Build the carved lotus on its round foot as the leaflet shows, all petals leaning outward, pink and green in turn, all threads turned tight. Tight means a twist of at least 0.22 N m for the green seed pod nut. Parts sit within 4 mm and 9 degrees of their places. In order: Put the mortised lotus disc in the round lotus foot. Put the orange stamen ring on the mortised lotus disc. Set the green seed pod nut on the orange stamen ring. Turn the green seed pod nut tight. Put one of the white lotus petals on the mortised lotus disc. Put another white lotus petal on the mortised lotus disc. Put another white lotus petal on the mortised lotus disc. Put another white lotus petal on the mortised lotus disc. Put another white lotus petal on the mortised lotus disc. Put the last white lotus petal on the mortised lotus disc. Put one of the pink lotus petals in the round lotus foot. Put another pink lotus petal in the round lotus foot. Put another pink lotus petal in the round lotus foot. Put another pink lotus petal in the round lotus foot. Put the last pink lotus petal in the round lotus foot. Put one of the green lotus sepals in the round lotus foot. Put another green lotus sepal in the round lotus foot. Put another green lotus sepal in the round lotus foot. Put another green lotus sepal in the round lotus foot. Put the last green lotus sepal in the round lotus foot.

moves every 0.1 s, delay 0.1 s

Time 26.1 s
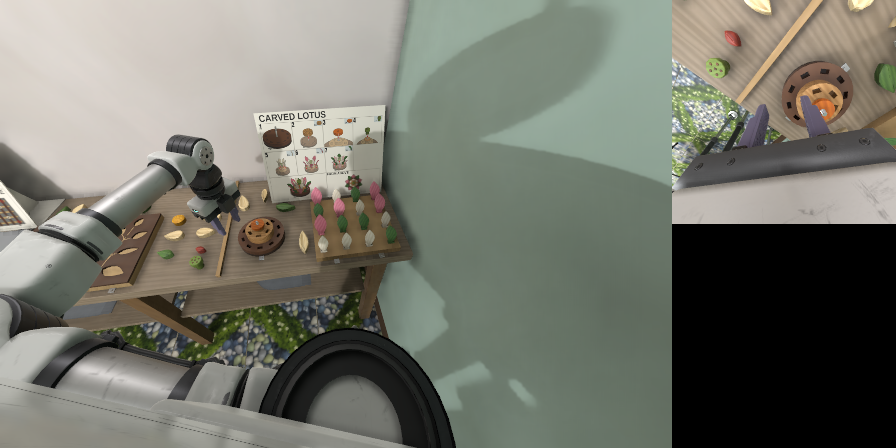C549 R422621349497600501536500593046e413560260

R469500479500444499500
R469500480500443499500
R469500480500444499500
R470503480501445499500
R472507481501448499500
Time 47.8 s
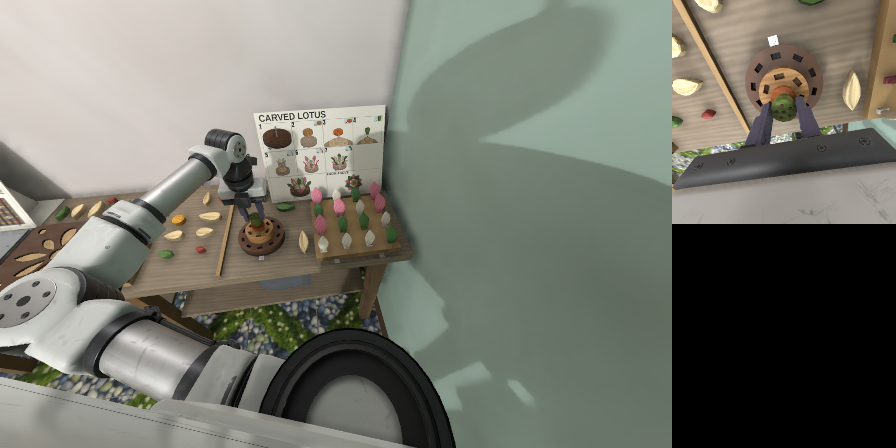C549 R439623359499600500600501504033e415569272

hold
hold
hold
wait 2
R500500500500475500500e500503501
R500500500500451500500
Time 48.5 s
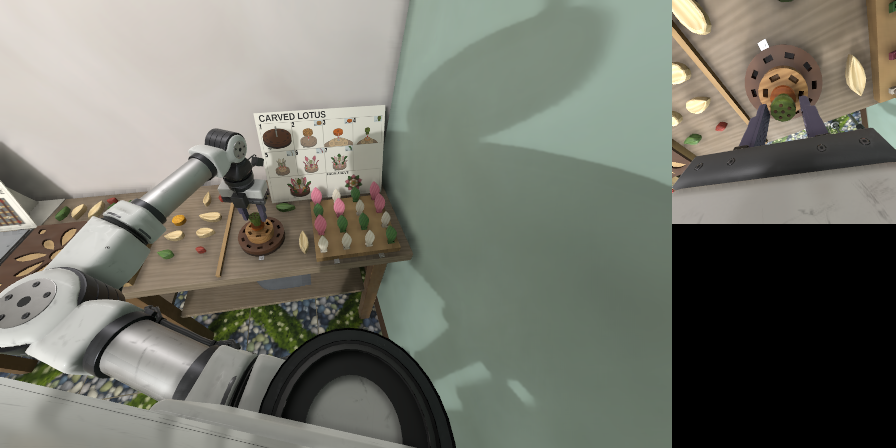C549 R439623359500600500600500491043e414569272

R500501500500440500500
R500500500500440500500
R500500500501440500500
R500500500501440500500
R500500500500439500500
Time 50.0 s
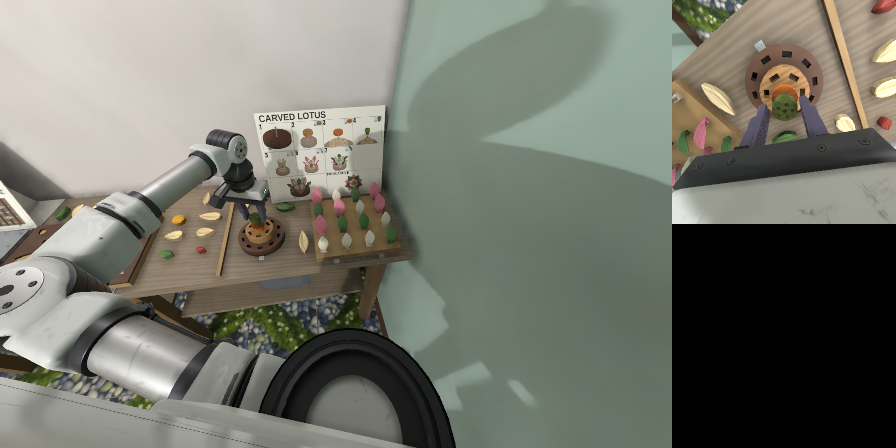C549 R439623359499600500400499508043e415562272

R500500500501440500500
R500500500501440500500e501494499
R500500499500440500500
R500500500500439500500
R500500501501439500500
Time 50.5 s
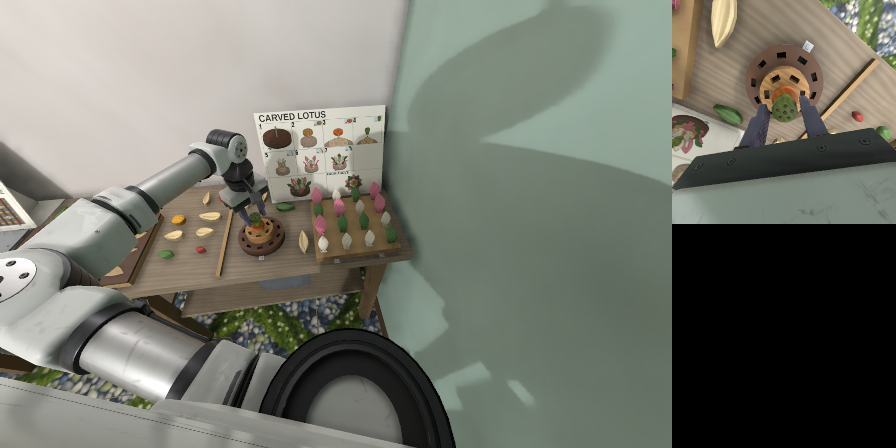C549 R440623359499600500447499415043e416558272

R500500500501440500500
R499500500500440500500e502492500
R500500500500439500500
R500500500500443500482
R500500500500464500500
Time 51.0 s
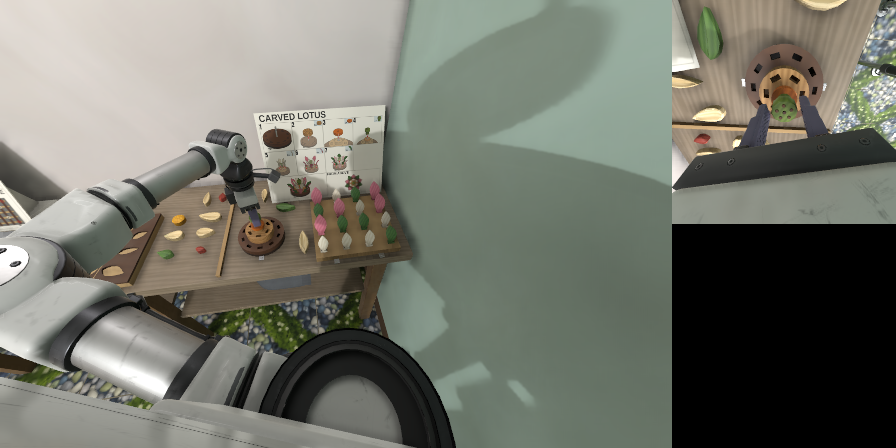C549 R439623359499600500560500420043e418552272

R500500500500486500500
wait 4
R500500500500500500490
hold
hold
R500500500500524500500
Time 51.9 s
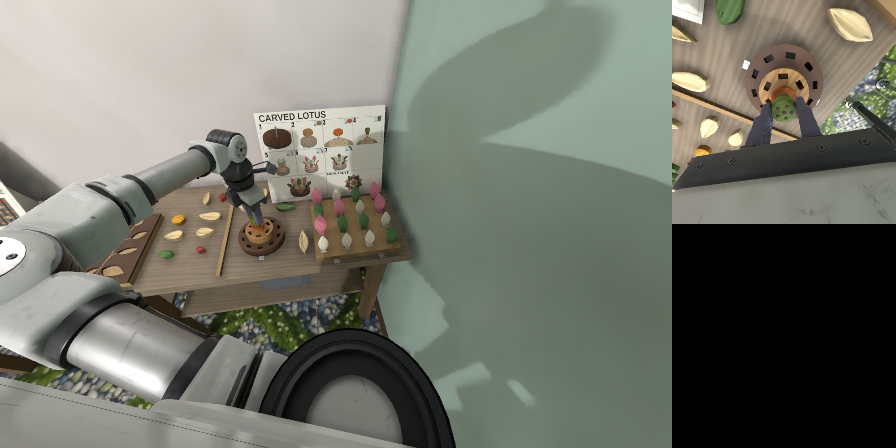C549 R439623359499600499575500434032e418551273

R500500500500549500500
R500500500500560500500
R500500500500560500500
R500500500499560500500
R500500500499561500500e497513500
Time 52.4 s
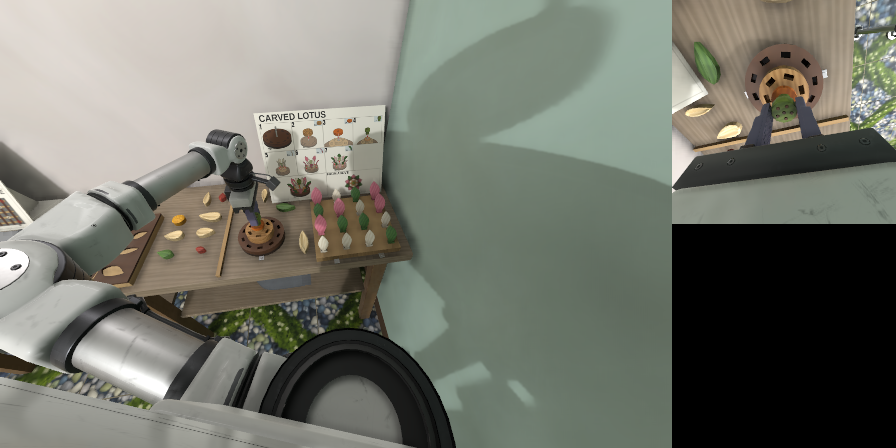C549 R439623359499600500498500400033e417555272

R500499500499561500500
R500499500499561500500
R500499501499561500500
R500499501500560500500
R501499501500560500500
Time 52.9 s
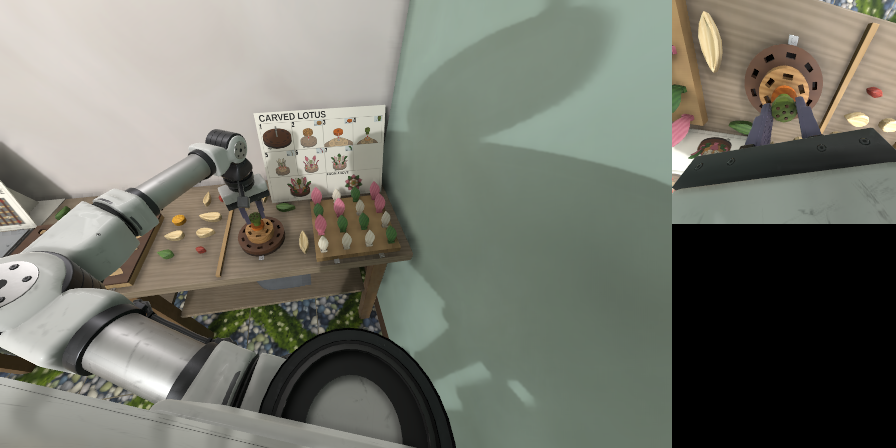C549 R439623359499600500406499465033e416561272

R501499501500561500500
R501499501500561500500
R501499501500561500500
R501499501500561500500
R501499501500561500500
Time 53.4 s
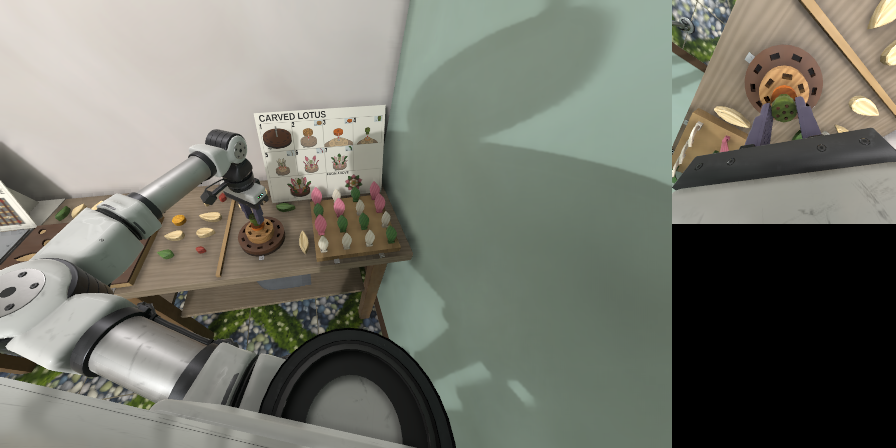C549 R439623359499600500419499559032e415564272

R501499501500561500500
R502499501500560500500
R502499501500560500500
R502499501499561499500
R502499500499561499500
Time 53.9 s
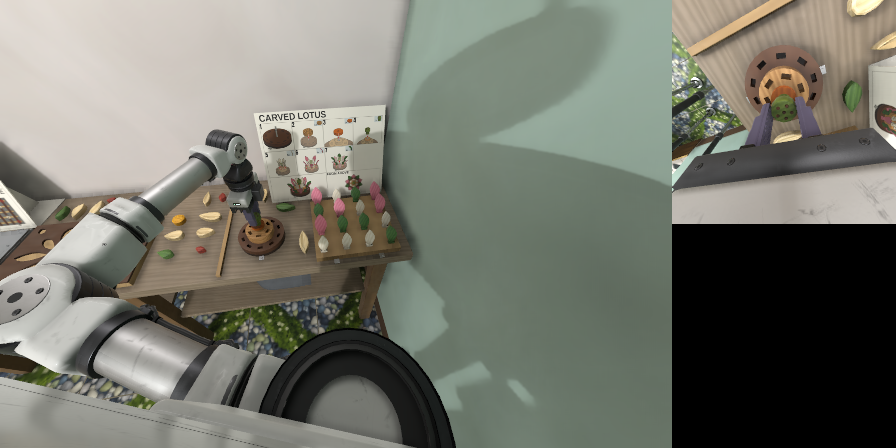C549 R439623359499600500525500597033e415567272

R502499500499561500500
R502499500500561500500
R502499500499561500500
R502499500499561500500
R502499500499557500510
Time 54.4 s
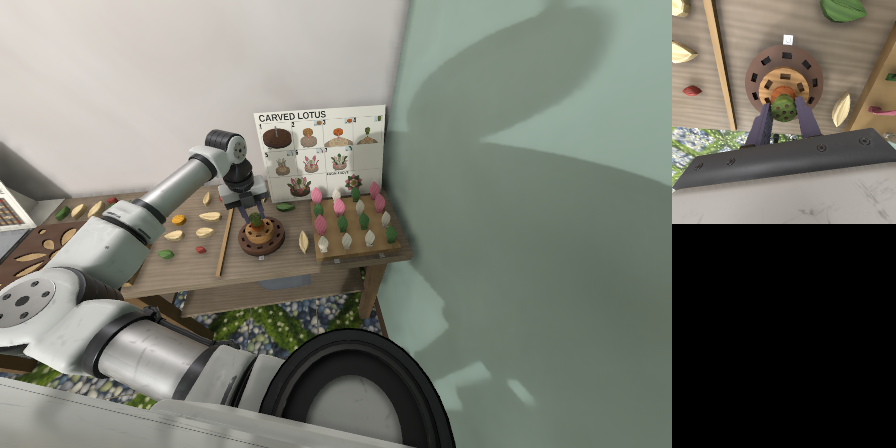C549 R439623359499600500594501533033e415569272

R501499500500537500500
hold
hold
hold
hold
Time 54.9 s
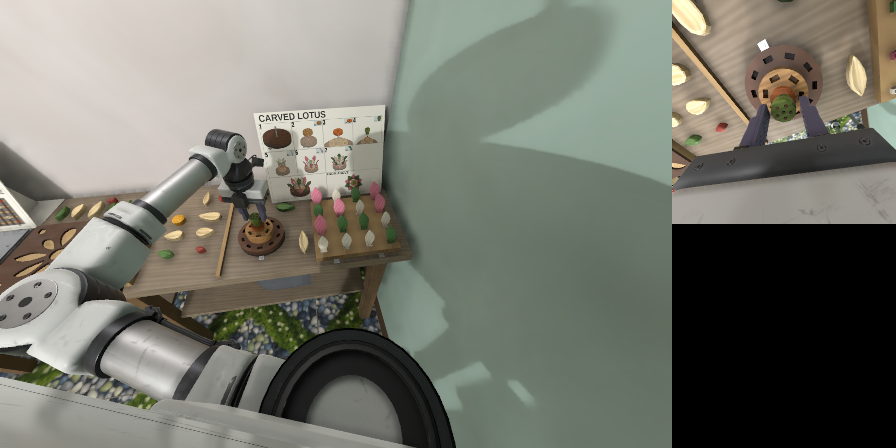C549 R439623359499600500600501490043e414570272

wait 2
R500500500500478500500
R500500500500457500500e500500500
R500500500500447500500
R500500500500446500500
R500500500500445500500
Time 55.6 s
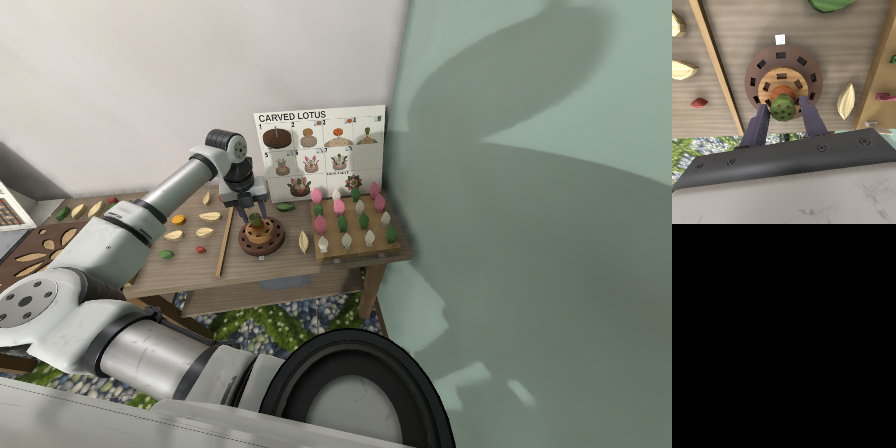C549 R439623359499600500592501538043e415569272

R500500500501445500500
R500500500501445500500
R500500500500445500500
R500500500500446499500e500499500
R500500500501446500500
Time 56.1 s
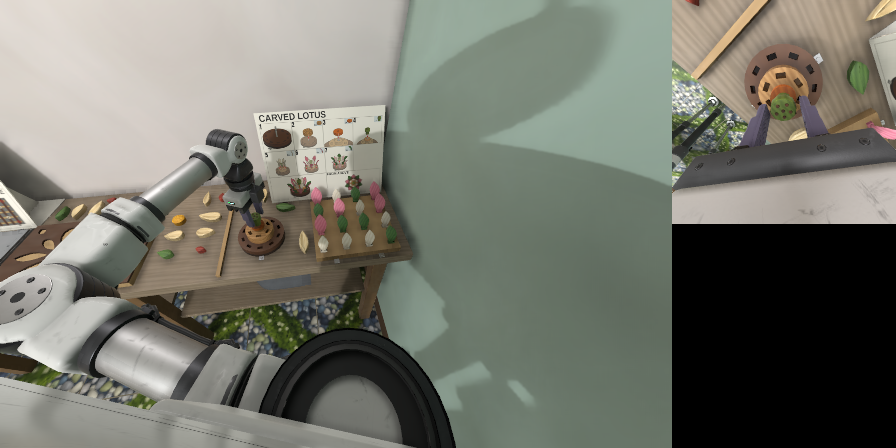C549 R439623359499600500509500600043e415567273

R500500500501445500500
R500500500500445500500
R500500500500446499500
R500500500500446500500
R500500500501445500500
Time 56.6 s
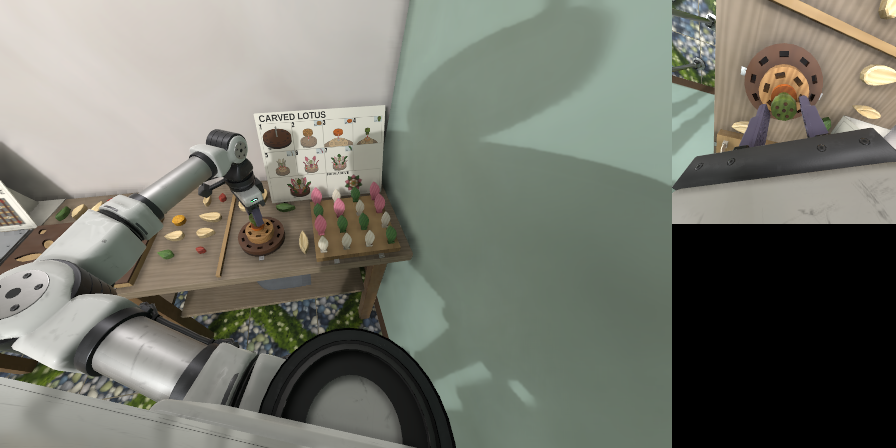C549 R439623359499600500429500571043e415565272

R500500500501449500482e500498499
R500500499500467500500
hold
R500500500
hold
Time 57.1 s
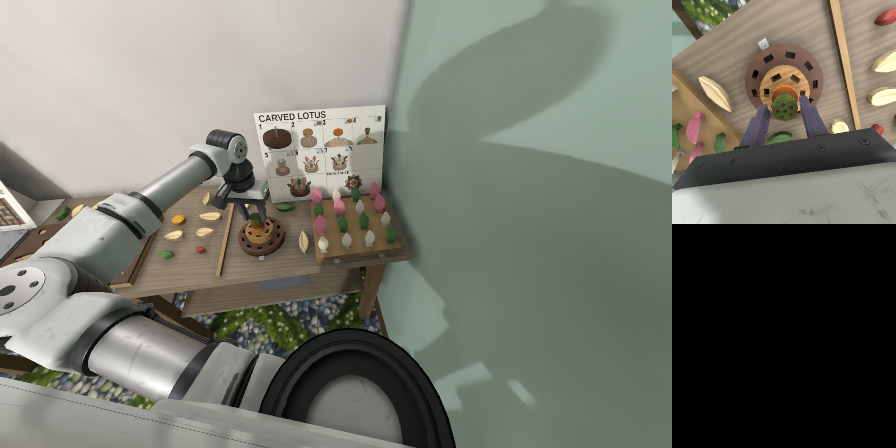C549 R439623359499600500400499509043e415563272

hold
hold
hold
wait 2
R501500500500524500500
R501500500500549500500
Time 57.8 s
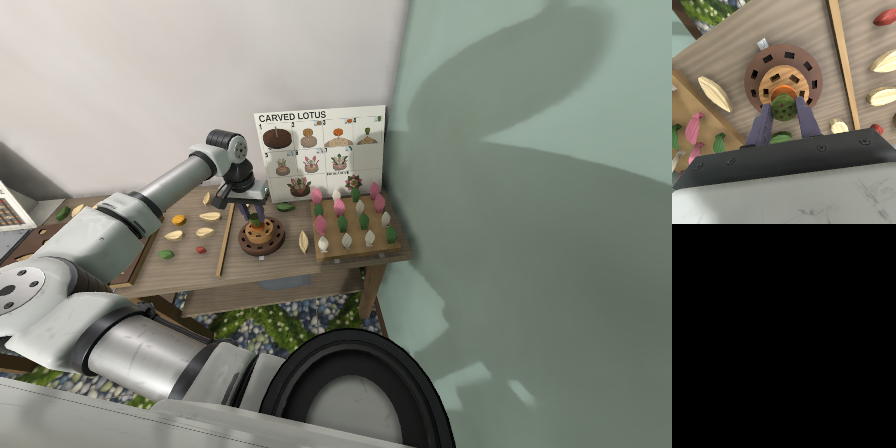C549 R439623359499600500401499512033e415564272

R501500500500561500500
R501500500499562500500
R501500500499562500500
R501500500499562500500
R501500500500562499500
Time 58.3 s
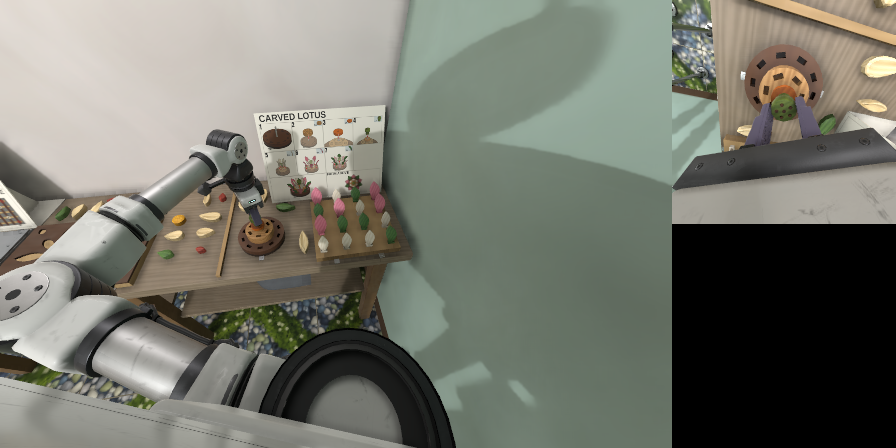C549 R439623359498600500453499588033e415566272

R501500500499562499500
R501500501499562500500
R501500501499560500500
R501500501500553500500
R501500501500544500500
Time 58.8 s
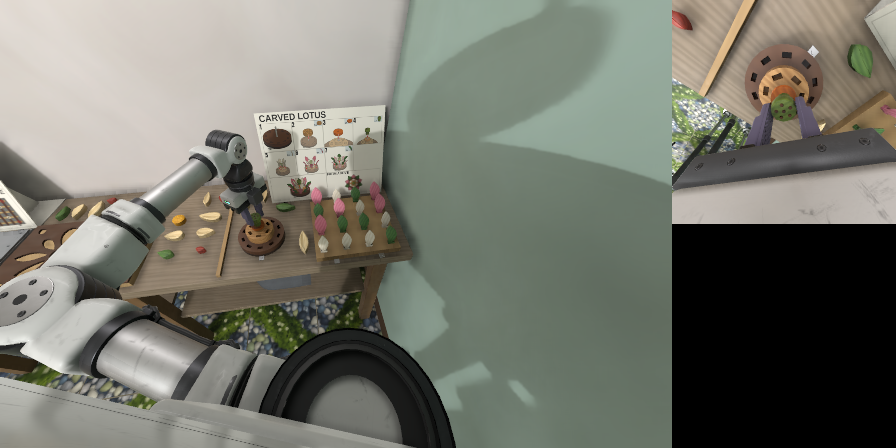C549 R439623359499600500556500583033e415568272

R501500501500537500500
R501500501500532500500
R501500501500527500500
R501500501500522500500
R501500501500519500500
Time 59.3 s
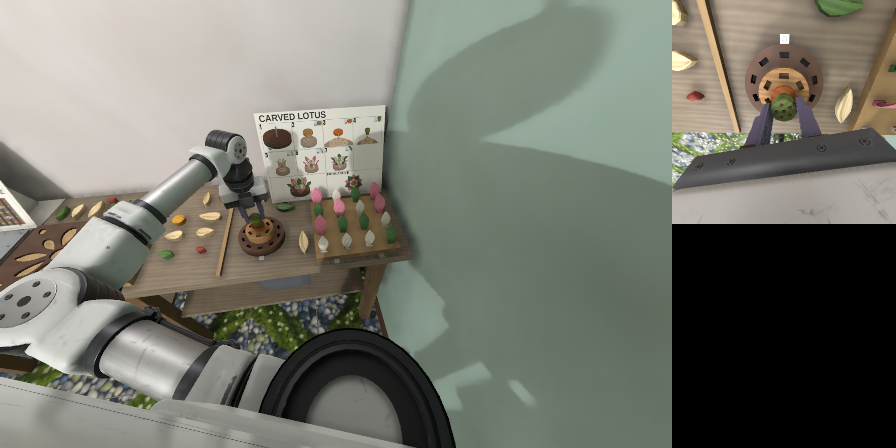C549 R439623359499600500594501533033e415569272

R501500501500516500500
R501500501500510500500
hold
hold
R501500500500506500500
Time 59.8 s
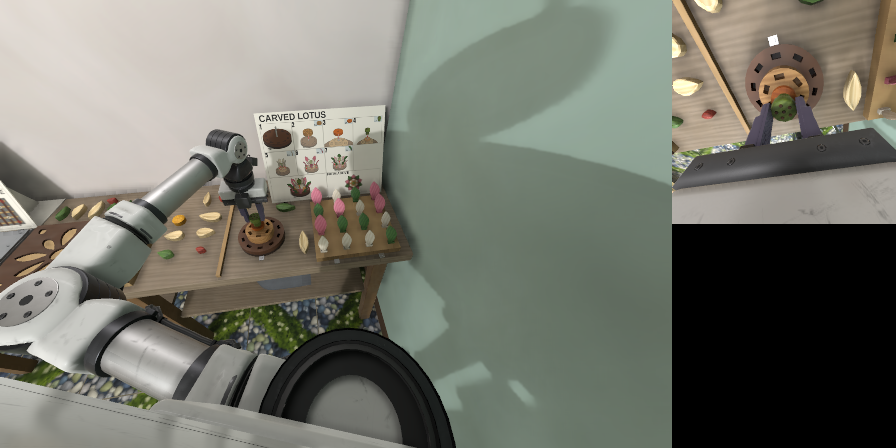C549 R439623359499600500599501513033e415569273

R501500500500510500500
R501500500500512499500
R501500501500511499500
R501500501501508500500
hold
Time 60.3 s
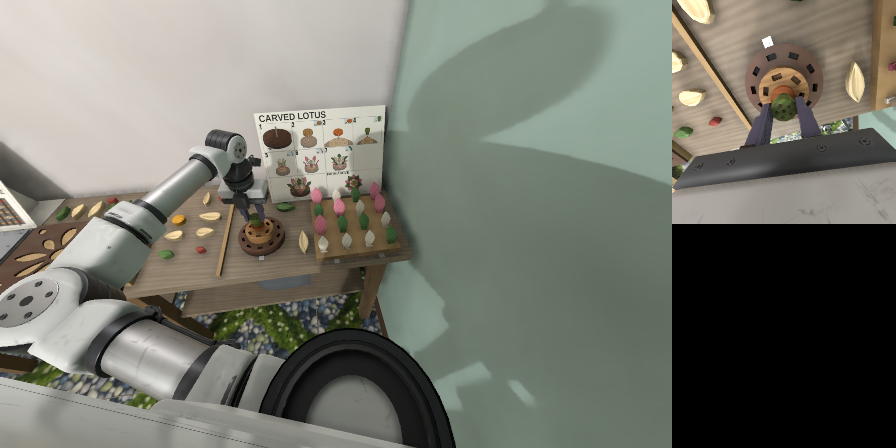C549 R439623359499600499600501498033e415570273

hold
R501500500500507500500
R501500500500513500500
R502500500500516500500e500509502
R502500501500514500500e500528505
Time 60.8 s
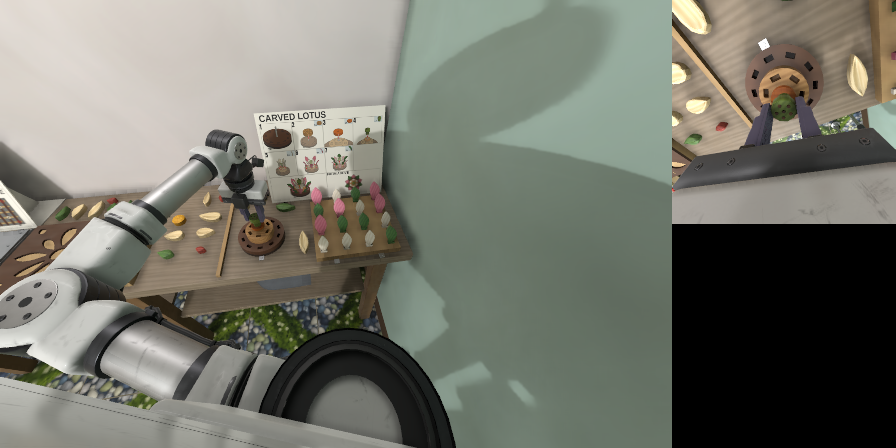C549 R439623359499600500599501488033e415570272

R502500501500509499500e501530505
R502500500500504499500
hold
hold
R502500500500501499490
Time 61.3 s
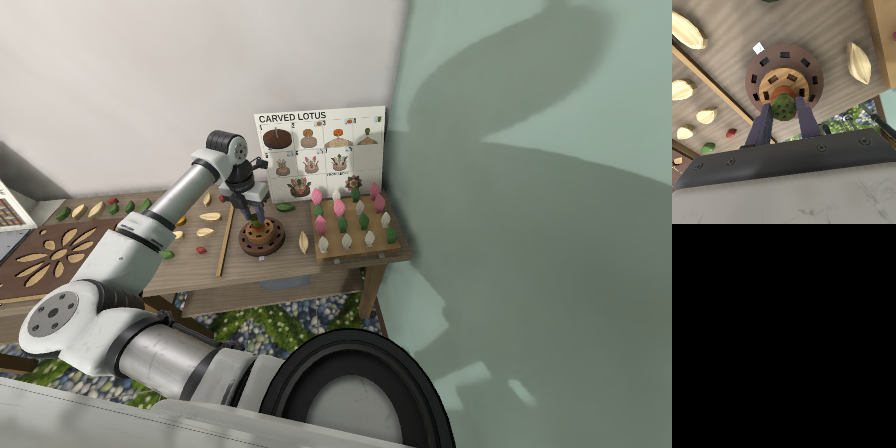C549 R439624359499600500597501476032e415578273

hold
hold
hold
hold
hold
hold
R500500500500500500500
hold
hold
hold
R500500500500500500510
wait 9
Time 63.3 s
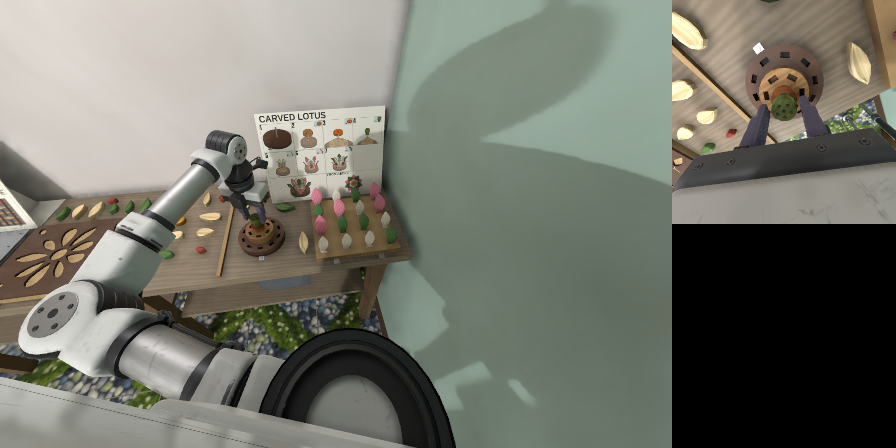C549 R439624359499600500597501475042e415579273

R501500500500493500500
R501500500500476499500
R501500501500461499500
R501500501500454500500
R501500500500453500500
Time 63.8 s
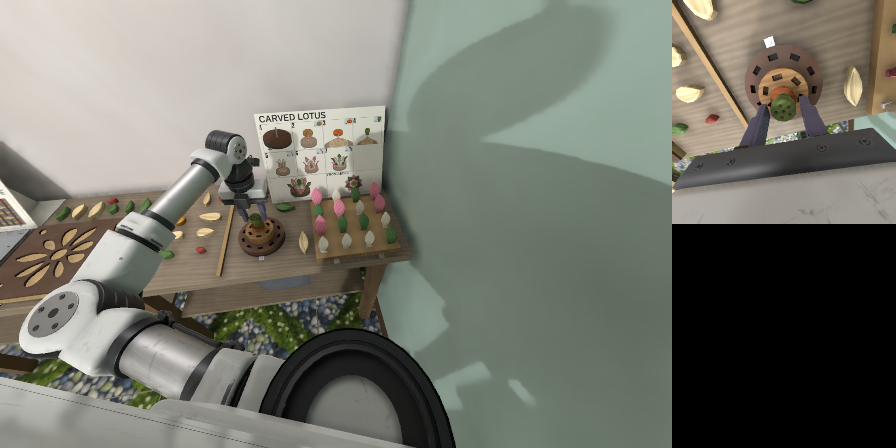C549 R439624359499600500597501522042e415578273

R500500500501453500500e500503500
R500500500501453500500
R500501500500453500500
R500500500500460499482
R500500500500477499500
